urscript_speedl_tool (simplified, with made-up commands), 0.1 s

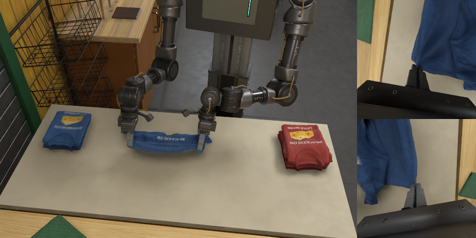R -202 1069 983, -6 97 -25, -9 -26 -96, 3. L 81 1069 958, -18 89 -43, 7 45 89, 3. Base. Camera 1205, 0 69 72, 100 0 0

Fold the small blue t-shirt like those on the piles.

right: speedl(in_tool([0.048, 0.065, -0.119, -0.27, -0.05, -0.04]), a=5)
right: rq_move(255)
left: speedl(in_tool([-0.037, -0.076, -0.118, 0.21, 0.23, -0.03]), a=5)
left: rq_move(253)
set_base([0.000, 0.000, 0.00])
